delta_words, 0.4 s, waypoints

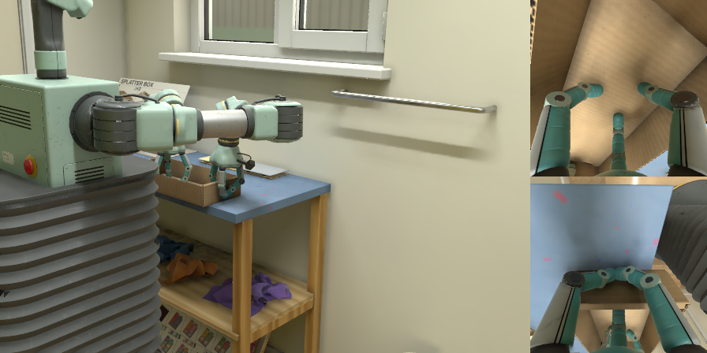R -108 461 1517, -9 99 7, -94 -6 -32, 5, tips 0 -12 143, 5 -3 144, -13 7 141. L -283 467 1673, 0 100 1, -33 -1 95, 55, tips 0 39 146, 29 -17 145, -29 -17 145. Base. Camera 483, 1 26 97, 100 -2 0

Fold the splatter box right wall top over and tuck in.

R left 4 up 1 away 5 tipnear 4 tipright 4 open 10t500495501i503501500m492505503 L left 1 down 10 near 2 tipnear 1 open 8t500501500i505497502m495498501 B500500500
